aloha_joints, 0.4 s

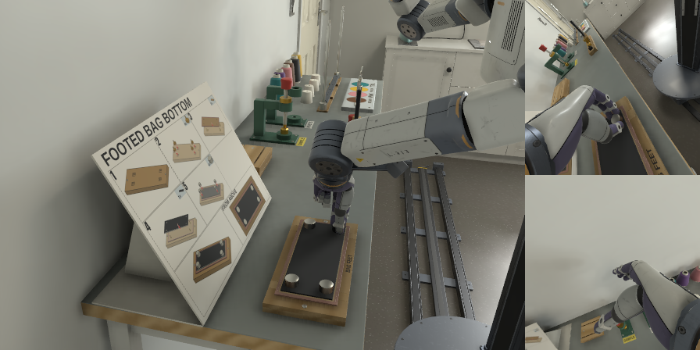R joints 39 64 3 116 -113 84 -91, 544 -362 459, 49 66 -57, 75 -65 -11, 96, tips 15 -12 123, 21 106 124, 4 106 125, -13 107 122, -28 104 102. L joints 76 58 -104 91 123 -54 -87, 470 250 42, 1 0 -100, 18 98 0, 13, tips 20 -31 124, 23 -60 125, 6 -58 125, -10 -40 60, -21 -40 54. Torso joints 780. Base. Camera 576 1036 515, 5 -90 -43, -100 -6 2
[1.319, 1.018, -1.807, 1.596, 2.139, -0.947, -1.510, 0.13, 0.020, -0.031, 0.124, 0.023, -0.060, 0.125, 0.006, -0.058, 0.125, -0.010, -0.040, 0.060, -0.021, -0.040, 0.054, 0.688, 1.111, 0.060, 2.031, -1.971, 1.466, -1.586, 1.00, 0.015, -0.012, 0.123, 0.021, 0.106, 0.124, 0.004, 0.106, 0.125, -0.013, 0.107, 0.122, -0.028, 0.104, 0.102, 0.780, 0.000, 0.000, 0.000]

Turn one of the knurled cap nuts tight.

[1.324, 0.947, -1.802, 1.513, 2.154, -1.108, -1.697, 0.00, 0.015, -0.058, 0.113, 0.021, -0.044, 0.119, 0.006, -0.046, 0.119, -0.010, -0.041, 0.057, -0.021, -0.040, 0.052, 0.680, 1.111, 0.065, 2.035, -1.972, 1.465, -1.585, 1.00, 0.015, -0.012, 0.123, 0.021, 0.106, 0.124, 0.004, 0.106, 0.125, -0.013, 0.107, 0.122, -0.028, 0.104, 0.102, 0.782, 0.000, 0.000, 0.000]
